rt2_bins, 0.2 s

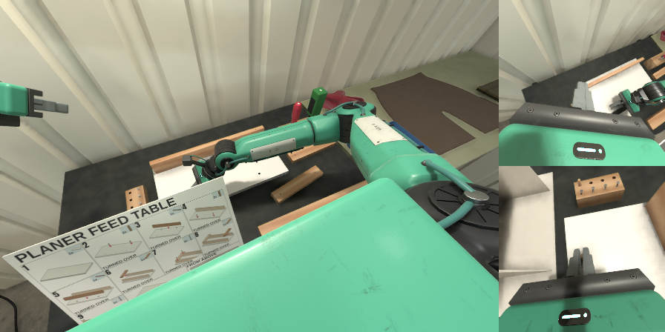R 477 20 46, 1 69 -73, 100 -1 1, 6. L 608 192 376, 56 -39 -73, -58 -81 -1, 0. Base. Head -25 55. Camera 121 -31 648, 52 -25 -82, -43 -91 0

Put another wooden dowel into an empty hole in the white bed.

0 128 128 127 128 128 128 255 128 128 128 128 128 128 255 128 128 128 128 128
